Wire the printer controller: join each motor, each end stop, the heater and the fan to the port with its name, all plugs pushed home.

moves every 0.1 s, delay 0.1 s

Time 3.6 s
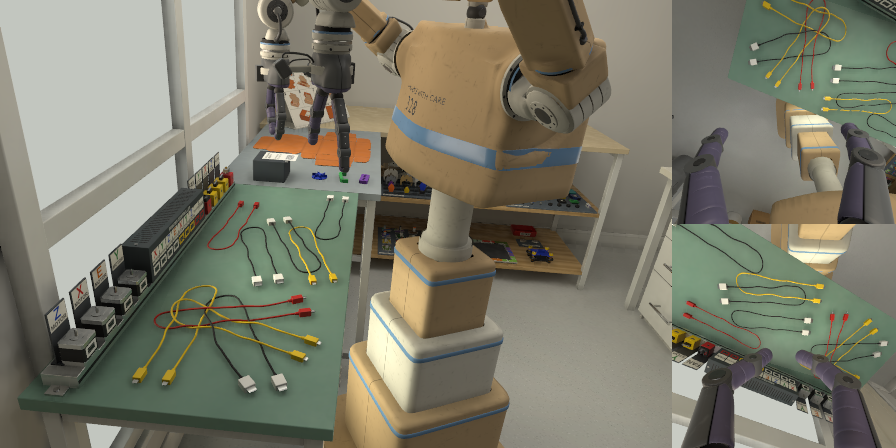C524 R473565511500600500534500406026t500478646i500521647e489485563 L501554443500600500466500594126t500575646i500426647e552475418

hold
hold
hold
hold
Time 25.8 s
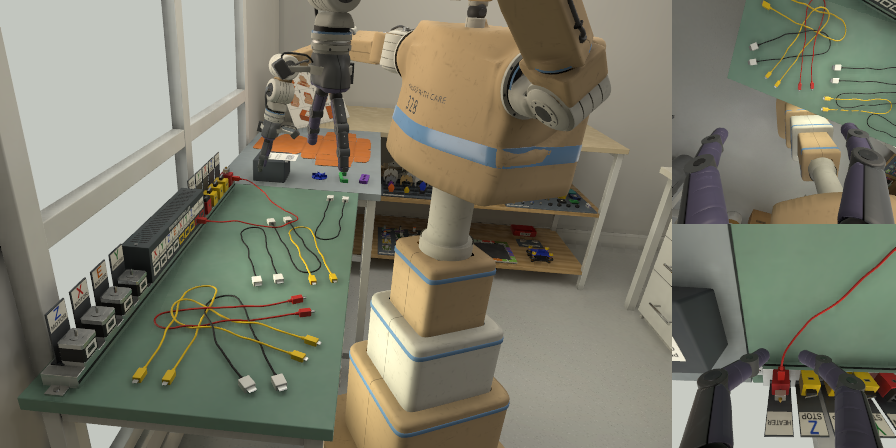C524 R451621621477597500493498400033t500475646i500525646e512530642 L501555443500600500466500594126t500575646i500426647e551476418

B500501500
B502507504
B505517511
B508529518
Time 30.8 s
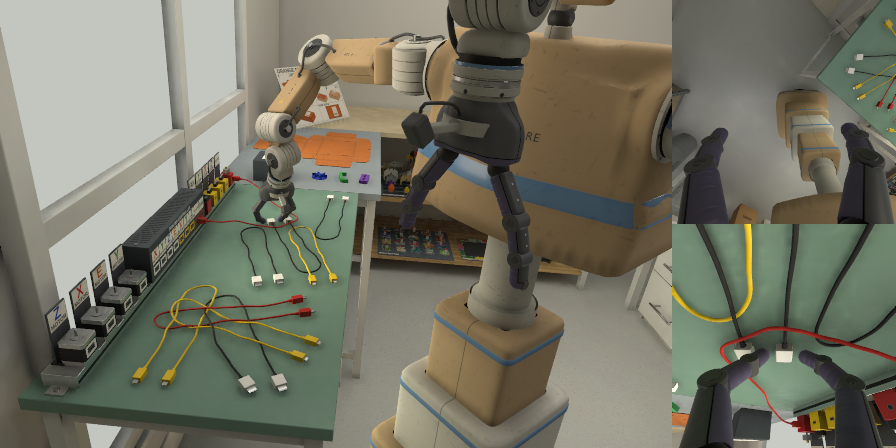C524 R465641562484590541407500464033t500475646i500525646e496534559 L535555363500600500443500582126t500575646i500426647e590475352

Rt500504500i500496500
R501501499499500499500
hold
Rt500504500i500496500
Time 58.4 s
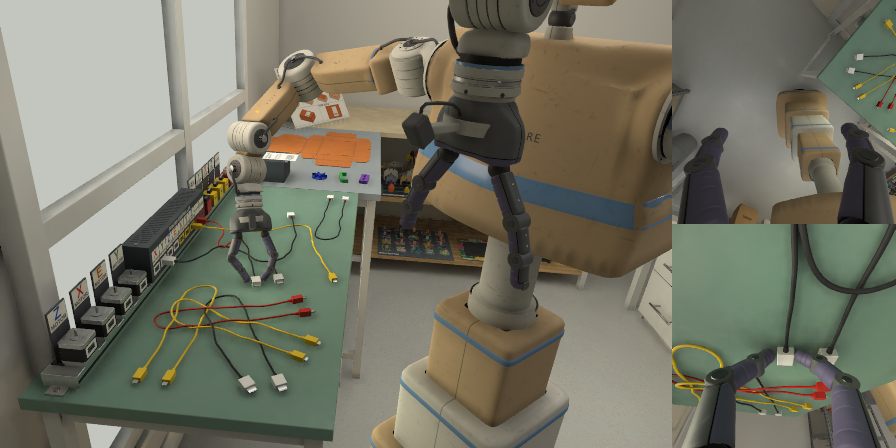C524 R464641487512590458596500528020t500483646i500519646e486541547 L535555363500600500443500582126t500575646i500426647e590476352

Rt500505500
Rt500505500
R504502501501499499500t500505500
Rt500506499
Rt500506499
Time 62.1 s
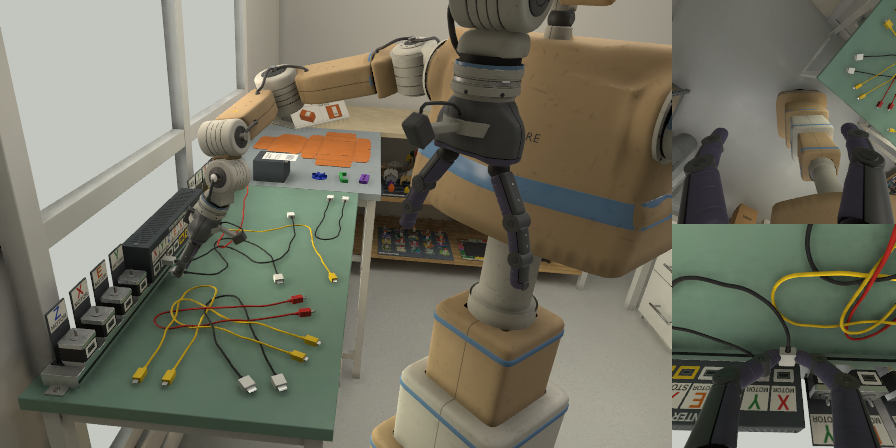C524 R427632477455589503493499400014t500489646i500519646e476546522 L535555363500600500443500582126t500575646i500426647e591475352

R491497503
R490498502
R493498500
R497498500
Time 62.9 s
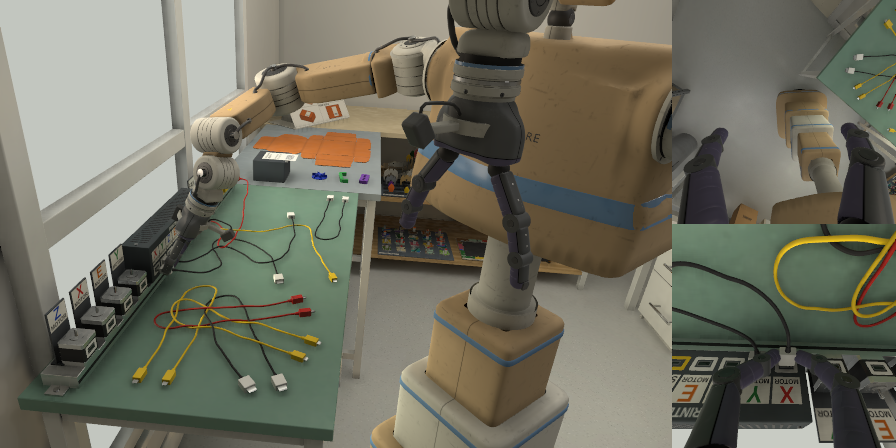C524 R422632478455589501494498400014t500489646i500519646e476545522 L535555363500600500443500582126t500575646i500426647e591475352

R497498501
R497499501t500521489i500468484
R495499502t500525486i500463479
R493499502t500528483i500459475
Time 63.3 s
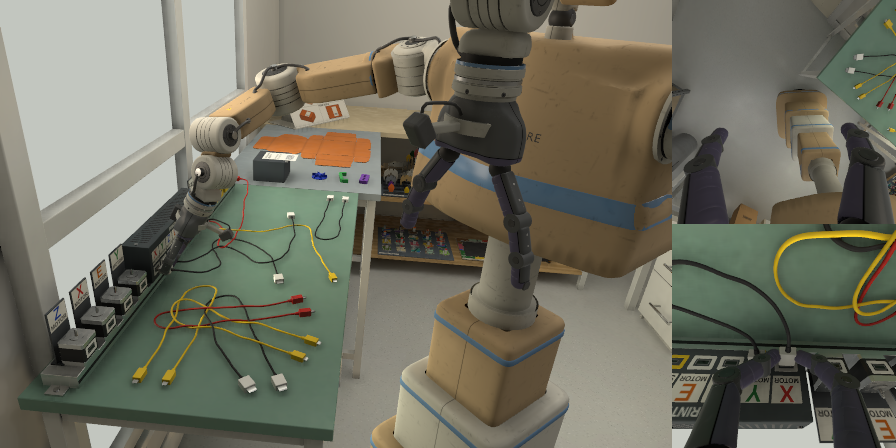C524 R421632478456590501494498400013t500489645i500519646e476545522 L536555363500600500443500582126t500575646i500426647e590475352

R491498503t500531481i500455470
R491498503t500534478i500451465
R489499503t500535475i500450464
R488499503
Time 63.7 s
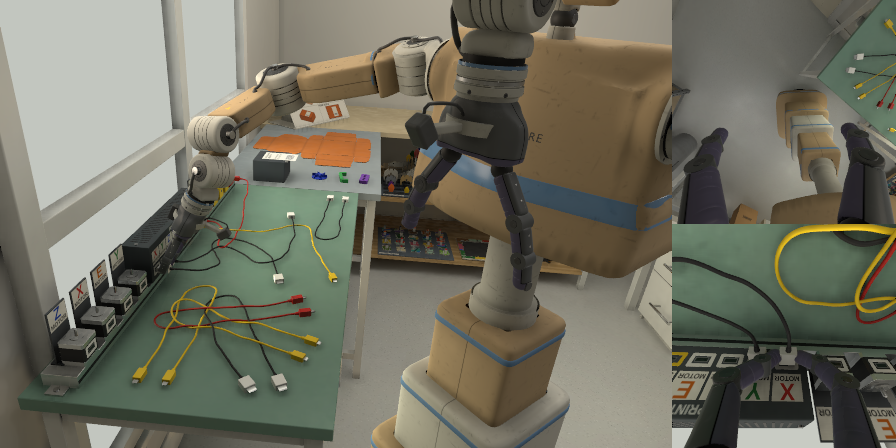C524 R419632478456590501494498400013t500490645i500519645e475545521 L536555363500600500443500582126t500575646i500426647e590476352

R491499503
hold
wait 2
R496498501500501501500t500519490i500470486
R500498500500500500500t500500501i500499500
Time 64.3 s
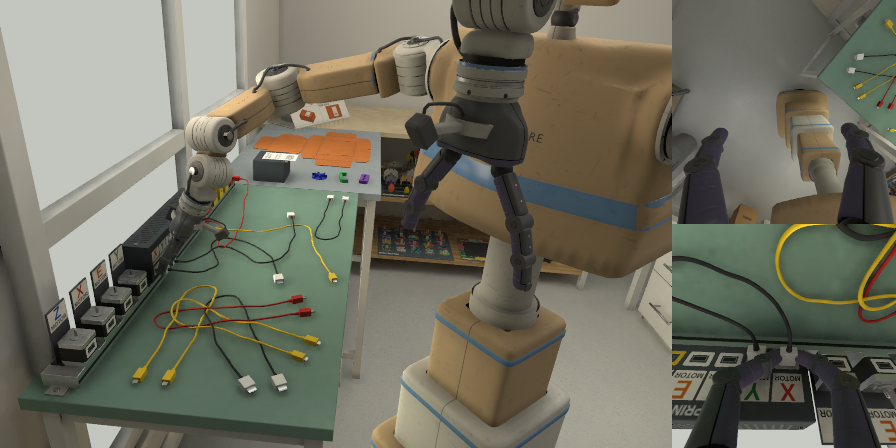C524 R419632478456590501495498400013t500490644i500519645e475546520 L536555363500600500443500582126t500575646i500426647e590476353

R501498498t500498500i500502500
R501498497t500498500i500502500
R502495498t500499499
R504490500500501500500i500499500
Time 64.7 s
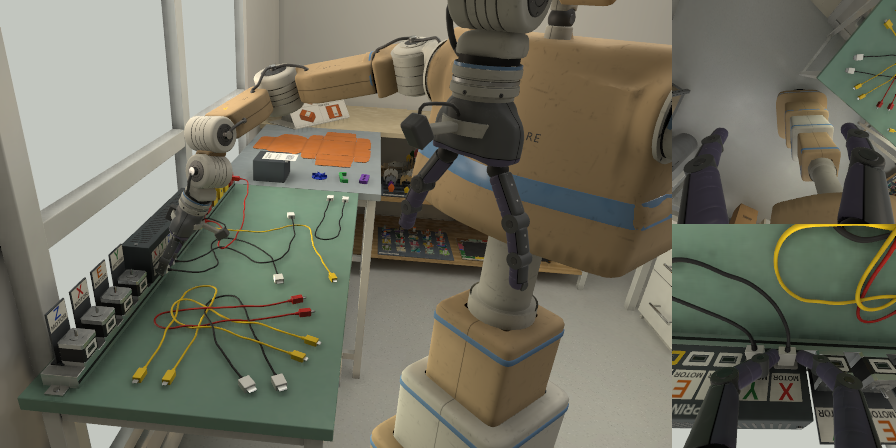C524 R419632478457590501495498400019t500486645i500521646e475545520 L535555363500600500443500582126t500575646i500426647e590475352

R511483507499504496500i500497500
R520478517498509491500t500493500i500501500
R527479531497514486500t500490501i500503501
R531483543496518482500t500491501i500504501e505484521
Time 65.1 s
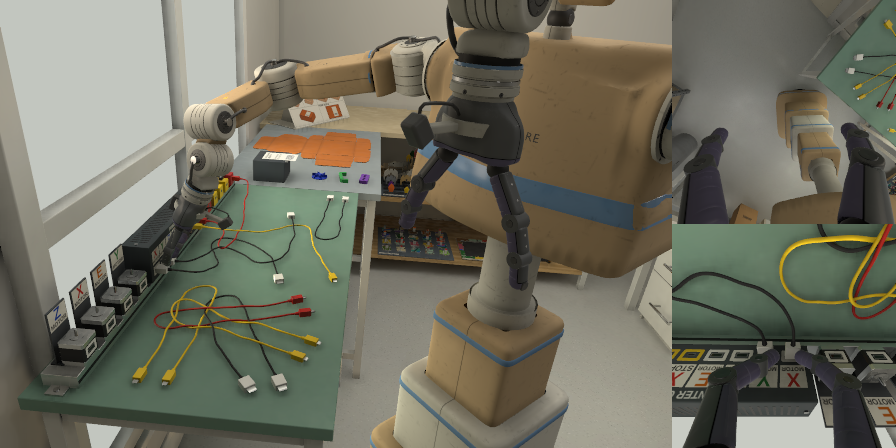C524 R424625483464593503486497401021t500483645i500521646e476541526 L535555363500600500443500582126t500575646i500426647e591475352

R534488550495520482500t500495501e509482528
R535492553495521483500
R534496552495521486500i500501500
R535497553495521489500t500499500
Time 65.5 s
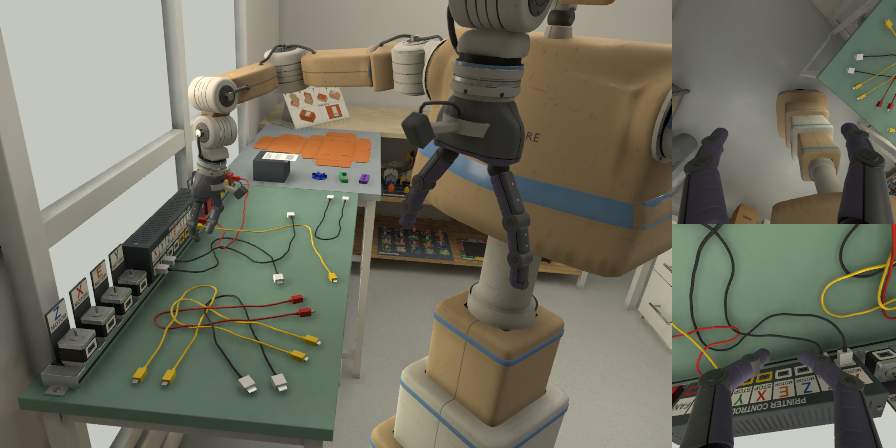C524 R438621504489599503457498410031t500476646i500524647e481535541 L535555363500600500443500582126t500575646i500426647e591475352

R535498553496520493500
R534499552498520496500
R534501551501521499500
R534502552503521502500
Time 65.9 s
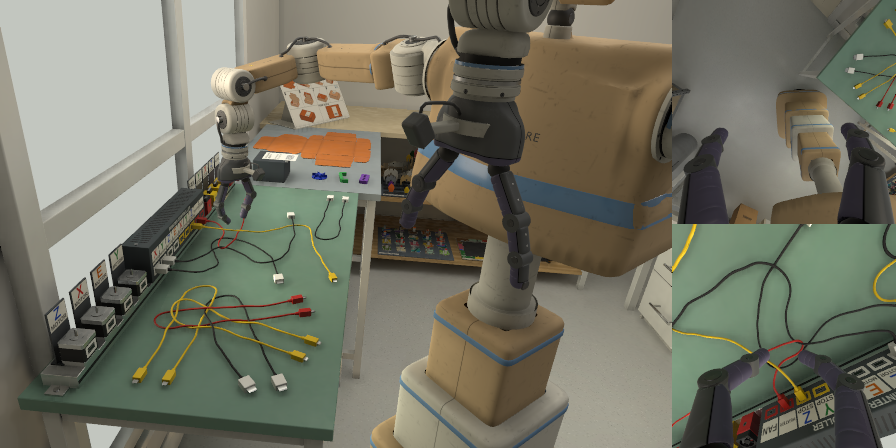C524 R451621527498600500432499427033t500475646i500524647e495531558 L535555363500600500443500582126t500575646i500426647e591475352

R534502552506520504500
R534503550509520505500
R534506550512520506500
R533508550515520506500e521494511
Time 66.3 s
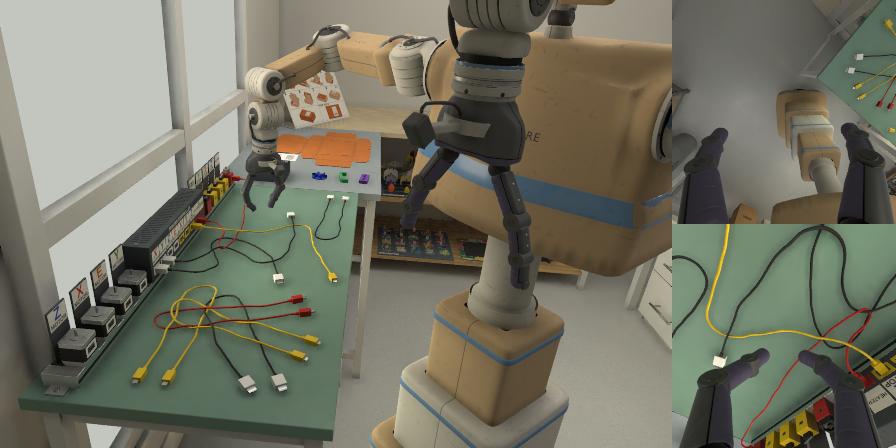C524 R464623550493599512413499451033t500475646i500524647e508524568 L535555363500600500443500582126t500575646i500426647e590475352

R532511548517520506500e510499505
R527513542517518505500
R521512531514514503500
R513509518510509502500
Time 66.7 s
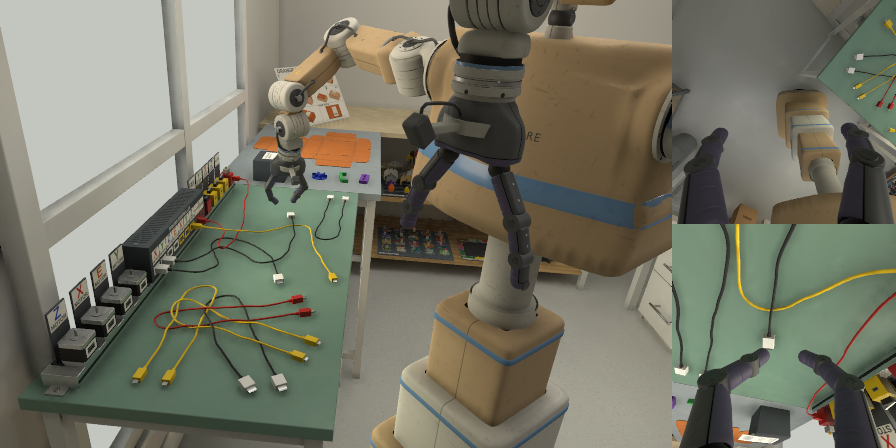C524 R476629571491593537403500476033t500475646i500524647e510524569 L535555363500600500443500582126t500575646i500426647e590476352

R507505509
R503501502502501500500
hold
R501498499
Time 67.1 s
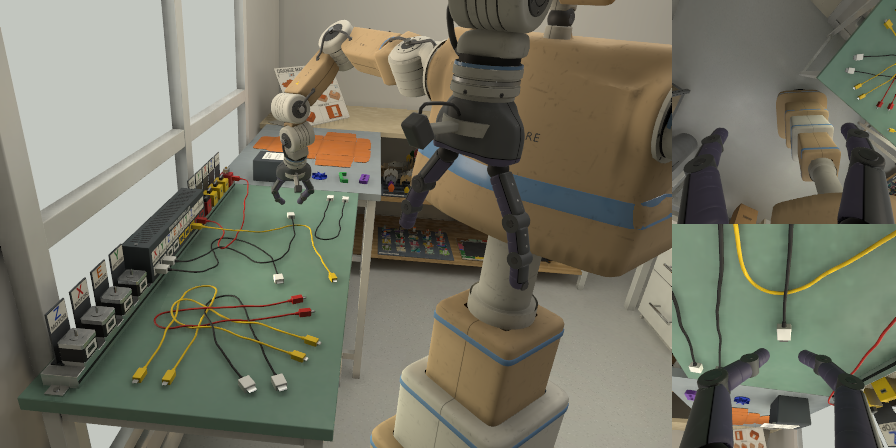C524 R478631575492590543402500482033t500475646i500524647e509526568 L535555363500600500443500582126t500575646i500426647e590476352

R501499499
R501506500500499500500
R501513500500498500500
R501519500500498500500
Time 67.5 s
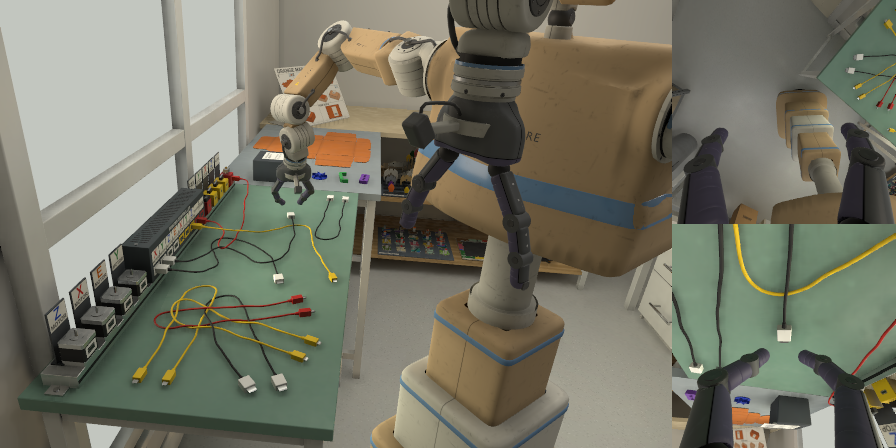C524 R478633575492590543402500481033t500475646i500524647e507527567 L535555363500600500443500582126t500575646i500426647e590476352

R502522500500498500500
R501517499
R501509499t500505500i500495500
R501503499
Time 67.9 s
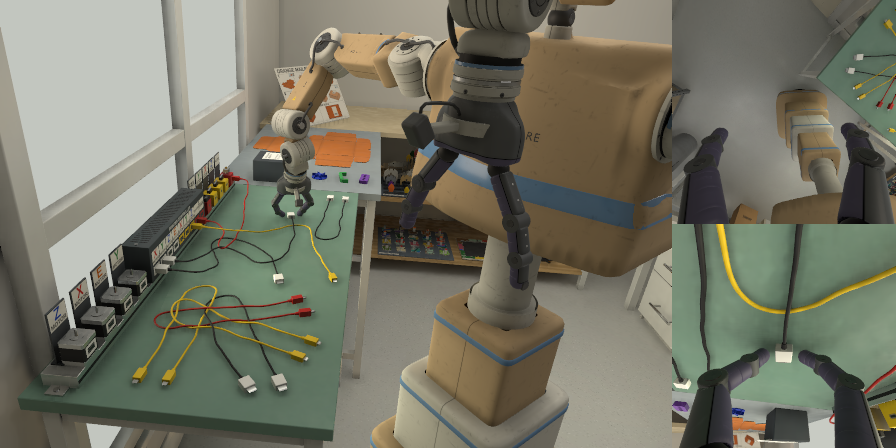C524 R477641575491590543402500479032t500475646i500524646e503530564 L535555363500600500443500582126t500575646i500426647e590475352

hold
R502502500t500505500i500495500
Rt500505500i500495500
Rt500505500i500494500
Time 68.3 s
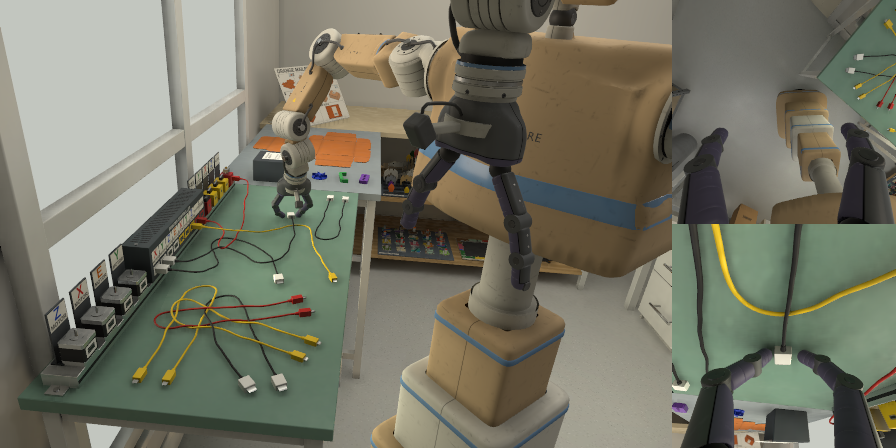C524 R478641575491590543402500479027t500479646i500523647e503530565 L535555363500600500443500582126t500575646i500426647e590476352

Rt500505500
Rt500506500i500494500
Rt500506500i500494500
Rt500506500i500494500
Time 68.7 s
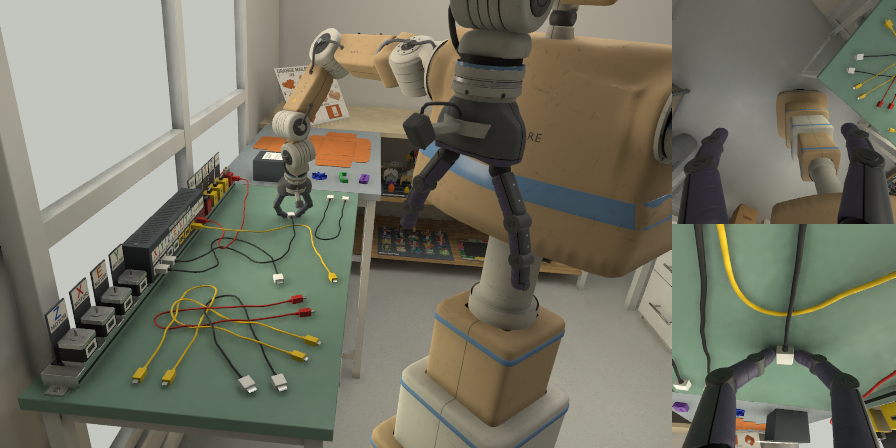C524 R478641575491590543402501479020t500482647i500518647e503530564 L535555363500600500443500582126t500575646i500426647e590476352

Rt500502499i500498499
Rt500517493i500478490
Rt500531482i500459474
Rt500540473i500451460
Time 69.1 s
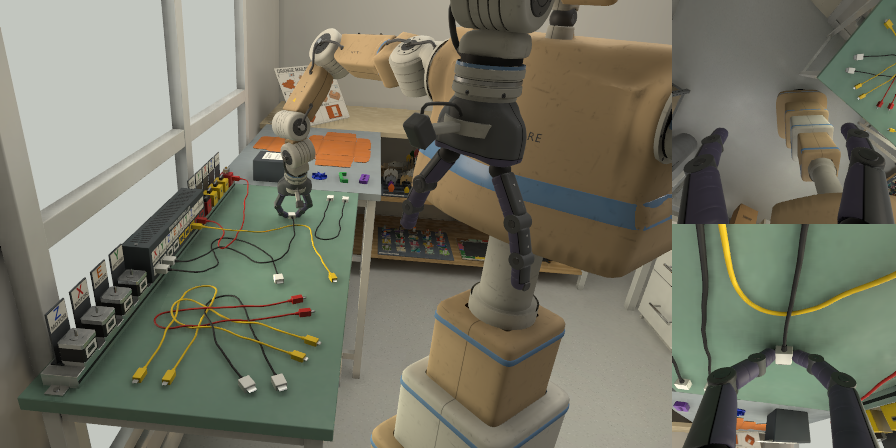C524 R478641575492590543402501479015t500484646i500515646e503530564 L535555363500600500443500582126t500575646i500426647e590476352

Rt500539474i500452461
R499497499t500537476
R499492500
R500482501500498501500t500535478i500453465
